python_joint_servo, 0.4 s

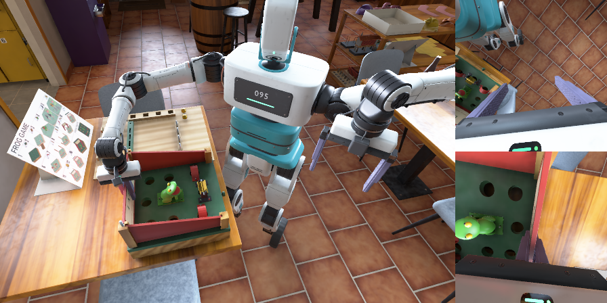R joints 80 49 -86 80 -96 86 -10, 533 -319 133, 0 0 -100, 67 -74 0, 8. L joints -6 125 36 116 -47 96 -139, 319 304 419, 0 0 -100, 0 100 0, 128. Torso joints 386. Base. Camera 826 232 939, -61 -32 -73, -48 88 2
right.servo_j([1.402, 0.847, -1.498, 1.405, -1.675, 1.497, -0.174])
right.gripper.move(0.008)
left.servo_j([-0.108, 2.176, 0.621, 2.024, -0.820, 1.672, -2.419])
left.gripper.move(0.128)
torso.move(0.386)
base.move(0.000, 0.000, 0.000)

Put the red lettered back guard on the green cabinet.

right.servo_j([1.400, 0.848, -1.499, 1.407, -1.678, 1.493, -0.172])
right.gripper.move(0.022)
